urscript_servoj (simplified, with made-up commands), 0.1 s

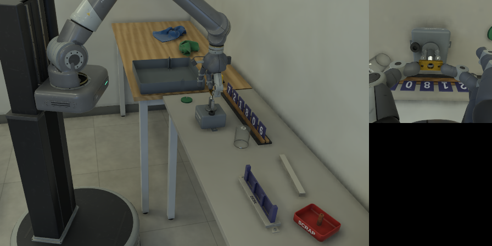R joints -42 34 -33 99 6 63 -126, 596 163 149, 0 0 -100, -32 95 0, 37, tips 0 -31 158, 30 95 176, 0 29 160, -30 94 176. Torso joints 745. Base. Camera 590 -1248 829, -6 86 -51, 99 10 4
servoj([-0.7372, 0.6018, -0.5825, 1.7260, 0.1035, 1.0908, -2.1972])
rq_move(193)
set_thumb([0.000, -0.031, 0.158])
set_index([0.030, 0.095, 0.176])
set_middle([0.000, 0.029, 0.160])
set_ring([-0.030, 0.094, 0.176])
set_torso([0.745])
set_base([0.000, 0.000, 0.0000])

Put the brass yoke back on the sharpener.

servoj([-0.7309, 0.6051, -0.5734, 1.7270, 0.1040, 1.0827, -2.2144])
rq_move(218)
set_thumb([0.000, -0.027, 0.156])
set_middle([0.000, 0.024, 0.158])
set_base([0.000, 0.000, 0.0001])
